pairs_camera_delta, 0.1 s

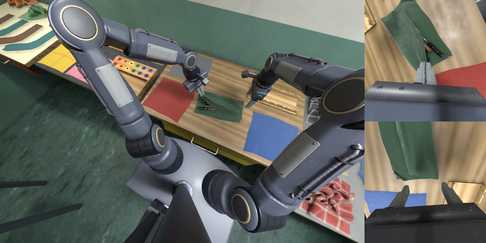R 350 -117 653, 0 41 91, 28 -88 39, 76. L 101 -149 657, 39 42 82, -78 62 6, 2. Base. Head 30 66. Camera 1463, 0 -40 -92

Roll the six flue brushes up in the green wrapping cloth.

R: position x=+0 y=+0 z=+0 | L: position x=+2 y=-12 z=-2 rotation rx=-0.8 ry=-6.9 rz=-5.2 grip=+1 | base forward=+0 left=+0 turn_left=+0.0
